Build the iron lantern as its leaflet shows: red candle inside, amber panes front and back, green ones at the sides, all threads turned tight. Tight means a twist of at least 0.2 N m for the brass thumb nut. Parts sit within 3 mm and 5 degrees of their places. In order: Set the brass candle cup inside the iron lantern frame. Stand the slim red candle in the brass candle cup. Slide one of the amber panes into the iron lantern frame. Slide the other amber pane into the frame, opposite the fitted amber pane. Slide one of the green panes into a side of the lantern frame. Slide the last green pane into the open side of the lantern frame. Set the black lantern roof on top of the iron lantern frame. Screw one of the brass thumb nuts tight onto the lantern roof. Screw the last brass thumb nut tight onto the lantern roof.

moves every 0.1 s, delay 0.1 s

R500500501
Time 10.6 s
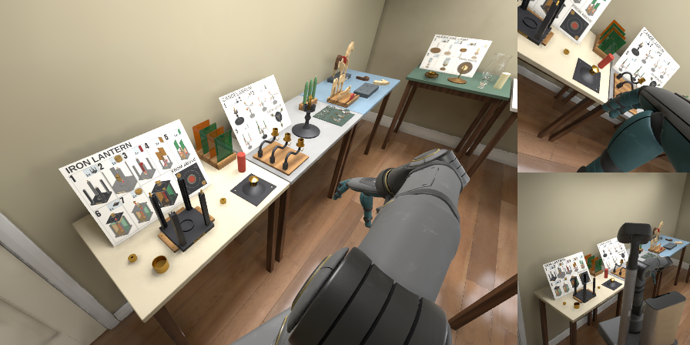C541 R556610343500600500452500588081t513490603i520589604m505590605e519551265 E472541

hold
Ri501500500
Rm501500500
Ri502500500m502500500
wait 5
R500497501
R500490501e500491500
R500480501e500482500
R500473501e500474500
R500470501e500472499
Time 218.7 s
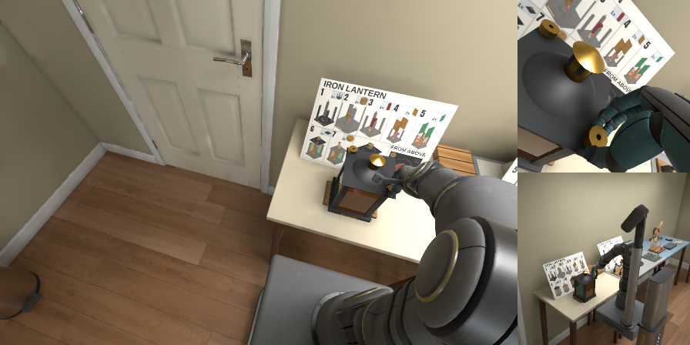C556 R590638329499600500559500581019t511524604i520556605m506555605e542545254 E516556

R501499502500555499500e427529544
R501501501499563499500
R501502501500568500500t504513496i499495499m499492496
R501502500500571500500t504512496
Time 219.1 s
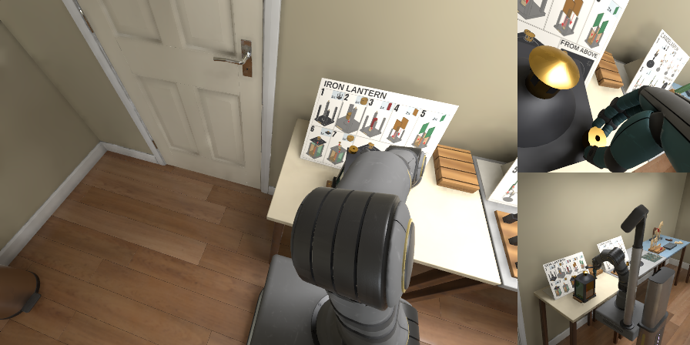C556 R590638329500600500594500533019t512524604i520555605m506555606e521552266 E516556

R500501501500572500500i499496499
R500501501499572500500t503512497m500493497
R500501501499572500500t503513496
R501501500499572500500t503514496i499494498
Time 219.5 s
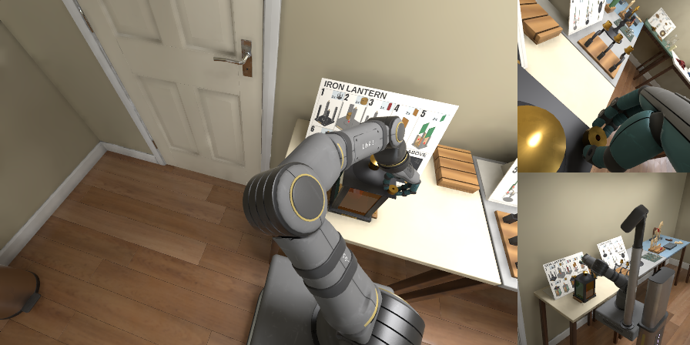C556 R590638329499600500589501455019t513524604i519556605m505555605e509570285 E516556

R501501500499568500500t502510498i500496499m500494498
R501501500499553500500t500503500i500499500m500498500
R501500500500536500500t500499500i500501500m500501500
R500500500500520500500t500499500i500502500m500501500
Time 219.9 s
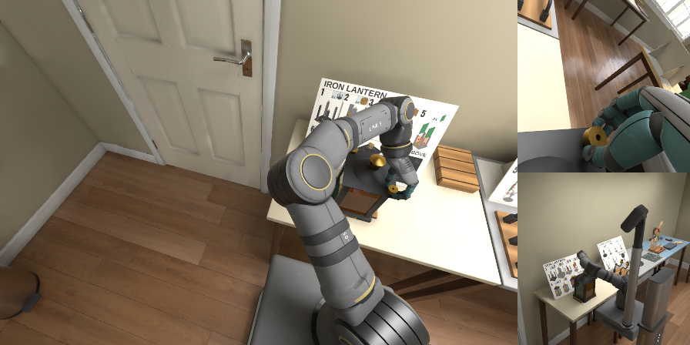C556 R590638329500600500540500408020t513523604i520556605m505555606e517581300 E516556

Rt500498499i500502500m500502499
Rt500498500i500503500m500502500
Rt500495500i500505500m500506500
R501500500m500505500
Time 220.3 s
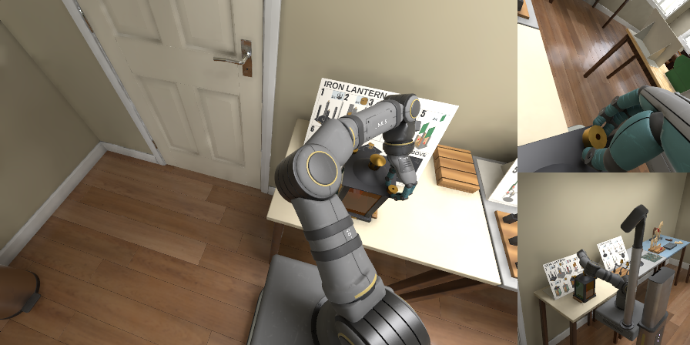C556 R590638329500600500528500404025t512521604i520559605m505558605e521583303 E516556

Ri500502500
hold
hold
R502500499
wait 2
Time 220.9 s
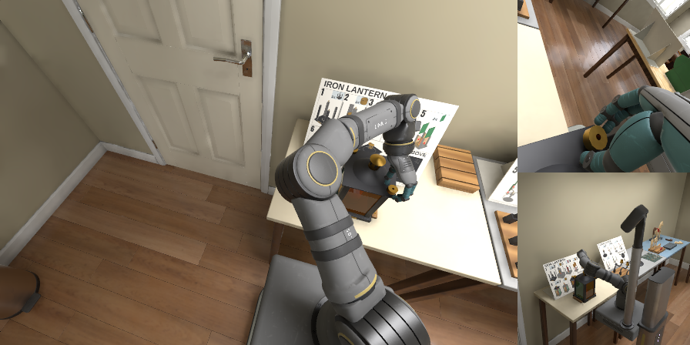C556 R590638329500600500528500404033t512517604i520562605m505562605e521583303 E516556

hold
R501500500500499500500
R500500500500492500500
R500500500500483500500
R500500500500465500500e478485479
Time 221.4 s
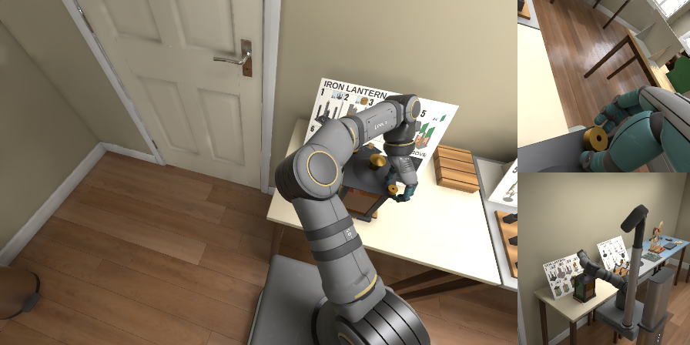C556 R591639329500600500530500405033t512517604i520562605m505562605e520583303 E516556

R501500500500449500500
R501500500500437500500
R501499500500432500500t500499500
R501499499500430499500
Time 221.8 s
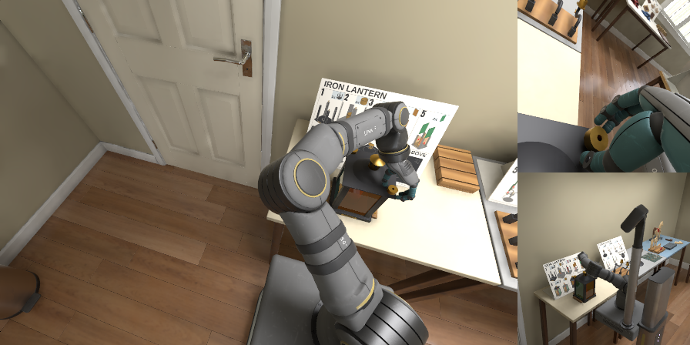C556 R591639329500600500571501430033t512517604i520562605m505562605e513577294 E516556

R500500499500429499500
R500500500500429499500
R500500500500431499500
R501501501500436499500
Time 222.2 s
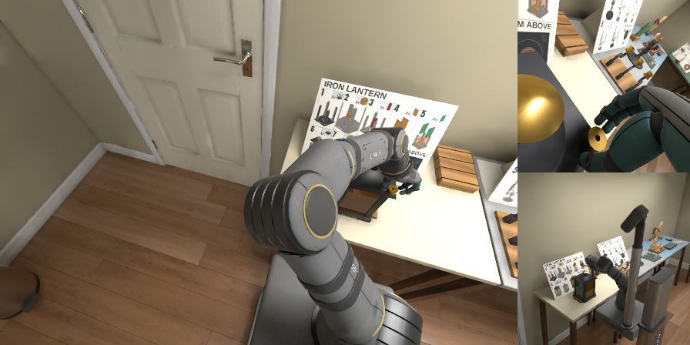C556 R591638329499600500600501501033t512517604i520562605m505562605e511562276 E516556

R501501501500442499500
R501501501500448500500
R500502500500456500500e562482465
R501504499499463500500
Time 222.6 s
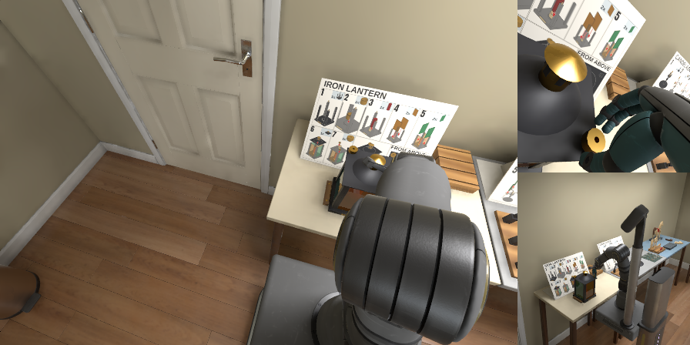C556 R591637329500600501576500564033t512517604i520562605m505562605e531547259 E516556

R501505499499467500500
R501503499499467500500
R501502500500462499500
R502500501501455499500
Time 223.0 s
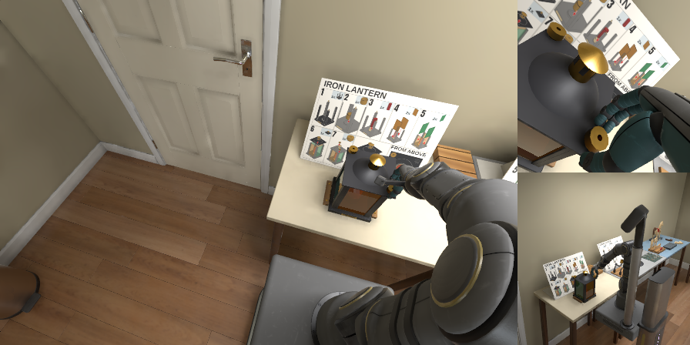C556 R590639329499600499545501589033t512517604i520562605m505562605e546545253 E516556

R502498502501448499500
R502498502501440500500
R501498501501435500500
R502499500501431500500e543513528
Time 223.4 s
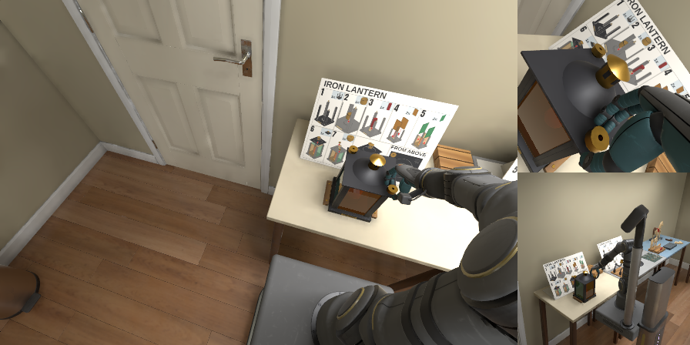C556 R590639329500600499492501600033t512517604i520562605m505562605e553545257 E516556

R501500500501430500500
R501500499500430501500
R501500499500430501500t500503500i500497500m500496500
R501500499500430501500t500504500i500496500m500495500
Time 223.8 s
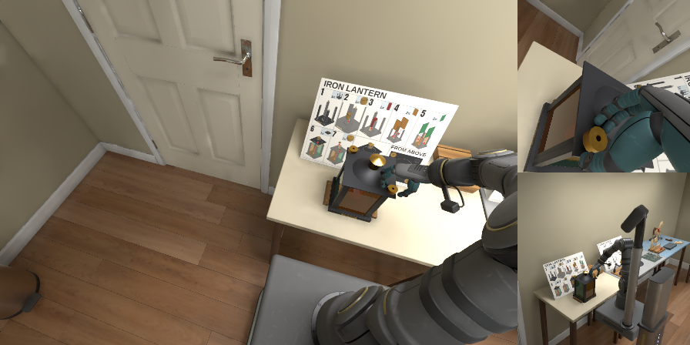C556 R590638329501600500424500565033t512517604i520562605m505562605e567550266 E516556

R500500500500443500500t500504500m500495500
R500500500500483500500t500504500i500496500m500495500
R500500500500525500500i500496500
R500499499500555500500t500503500
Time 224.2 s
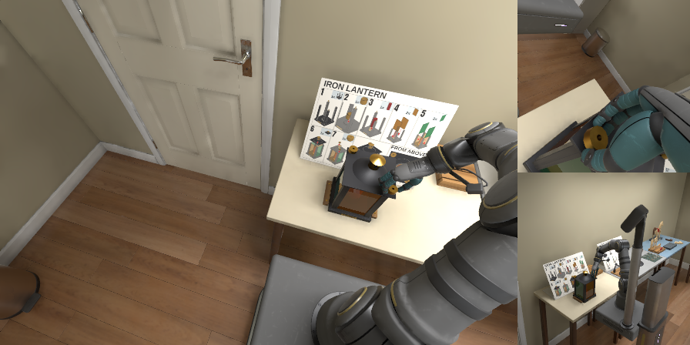C556 R590639329500600501400500508024t512521604i520558605m505557605e575556274 E516556

R500499499500567500500t501501500i500501500
R501499500500570501500t502514496i499495499m500493497
R501500500500571501500t504526490i499489496m499487494
R501500500500571501500t504526490i499488496m499487494
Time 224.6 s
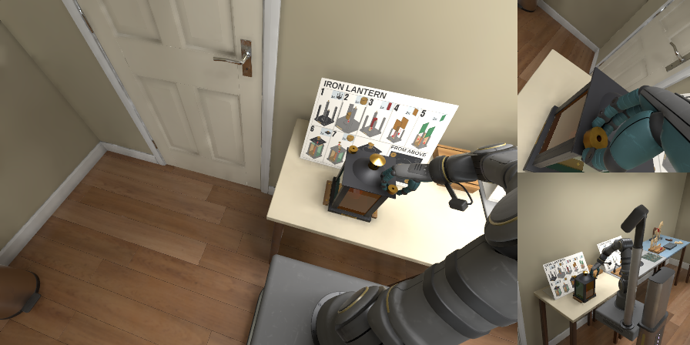C556 R590638329501600500426500567021t512522604i520556605m505555605e566550265 E516556

R500500500500569500500
R500499500500564500500t503523492i498491498m500489496
R500500499500559500500t503521493i498492498m500490496
R500500500500552500500t503518494i498492498m501491497
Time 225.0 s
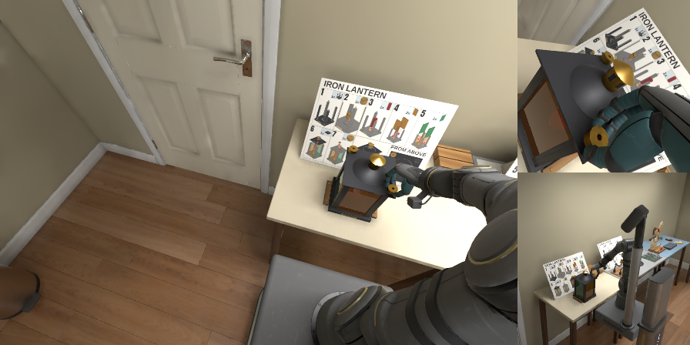C556 R591639329500600499494501600017t512524604i520554605m504553605e553545256 E516556

R500499500500545499500t502514496i499493498m501492497e475499495
R500499501501539499500t501511497i499494498m500493497
R500499502501535499500t501508498i499495499m500494498
R500498502501537500500t501507498i499496499m500495498
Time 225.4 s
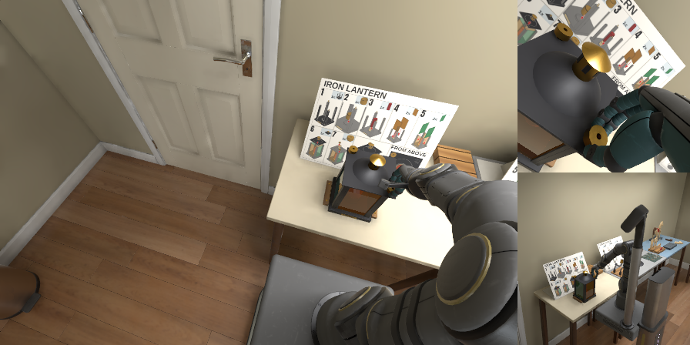C556 R591639328500600499547501588018t513524604i520556605m506555605e544545253 E516556

R500499501500545500500t501508498m500494498
R501500501500553500500
R501502500499561500500t502510498
R501503500500567500500
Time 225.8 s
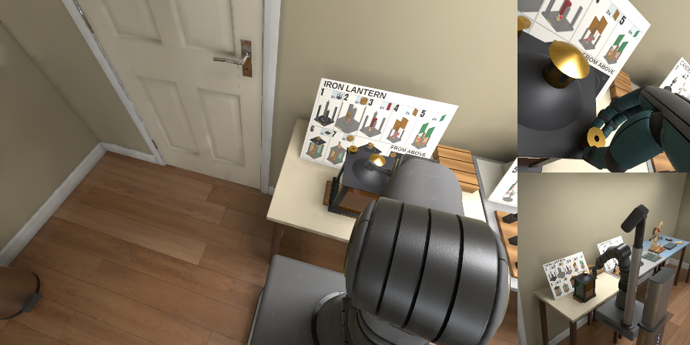C556 R590638329500600500582500557020t512523604i520555605m506554605e527549262 E516556

R500502500500570500500
R500502500500571500500
R500502501500571500500
R500502501500571500500
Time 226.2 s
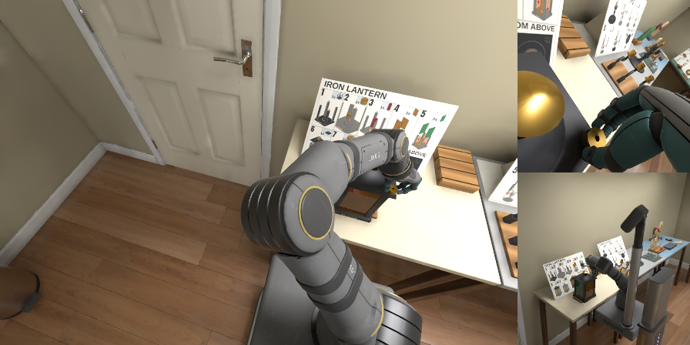C556 R591638329500600500599500485019t512523605i520555605m505554605e509567281 E516556

R500501501500571501500t502509498m500496499
R500501500500569501500t501507498i500498499m500497499
R501501500500555501500t500502500i500499500m500499500
R501501501500538501500t500499500i500501500m500501500
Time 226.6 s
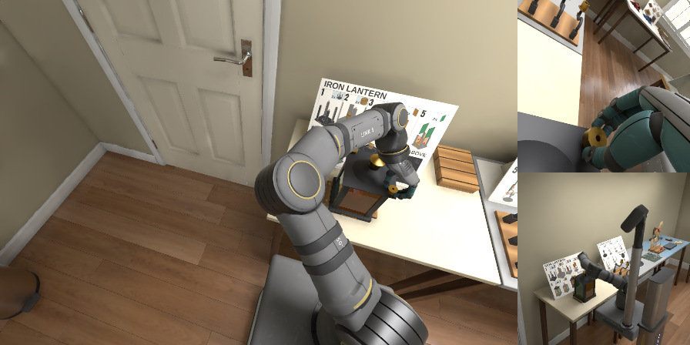C556 R591639329500600500558500419019t512522604i520555605m506554605e514581298 E516556

R500500501500520500500i500502500
Rt501499500i500502500m500502500
Rt501498500i500503500m500502500
Rt501495500i500506501m500507500
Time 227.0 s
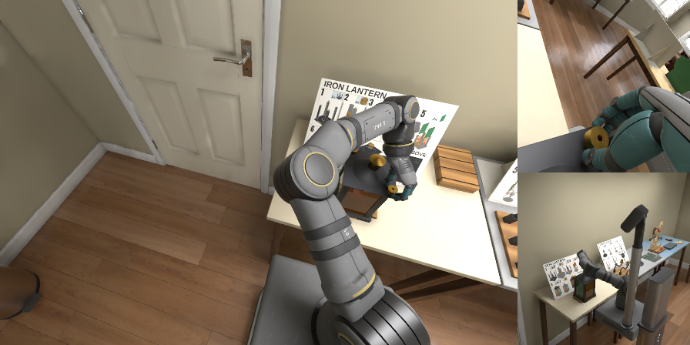C556 R591639329500600499529499404023t511521605i520556605m506555605e520585304 E516556

Rt501496500i500504501m500506500
R501499500i500503500
hold
R501499500500499501500i500501500
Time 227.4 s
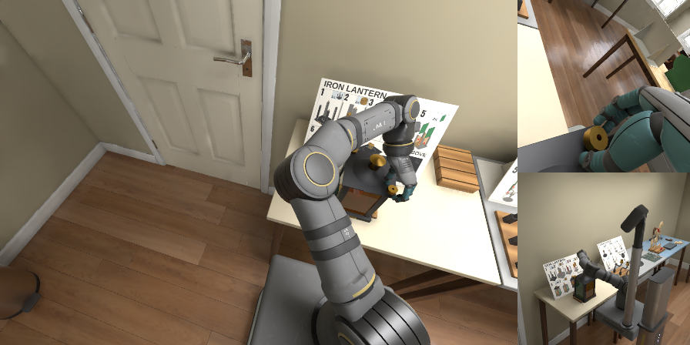C556 R590639329500600500528500404033t513516605i520561605m506562606e520585304 E516556

R501499500500493501500
R501499500501483501500
R501499500501465501500
R501499500501448500500
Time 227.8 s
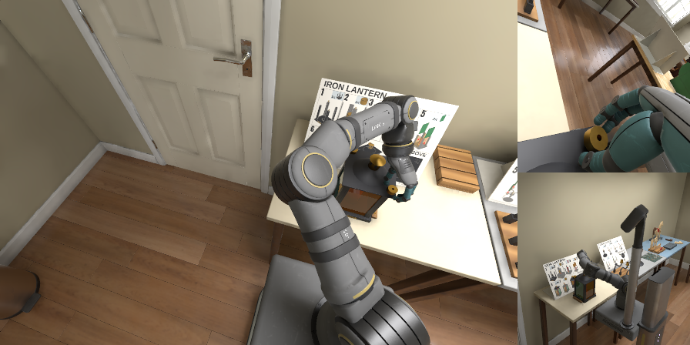C556 R591639329499600500538501408034t513516605i520562605m506562606e519584303 E516556

R501499500500436500500
R500500500500432499500e474464450
R501500499499430499500
R500500500500430499500
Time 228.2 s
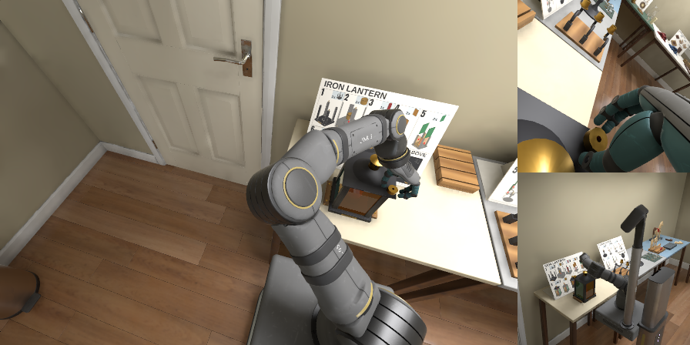C556 R591638329499600500588501453034t513516605i520562605m506562606e510576291 E516556

R501500500500430499500
R501500500500430499500
R501500500500434499500
R500500501500438499500
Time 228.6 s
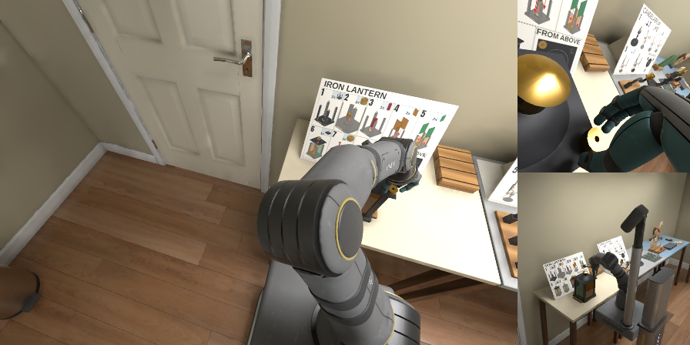C556 R591638329499600499596501530034t513516605i520562605m506562606e514559273 E516556

R500502501500445500500e576468453
R500503500500453500500
R501505499499459500500
R501505499499463500500
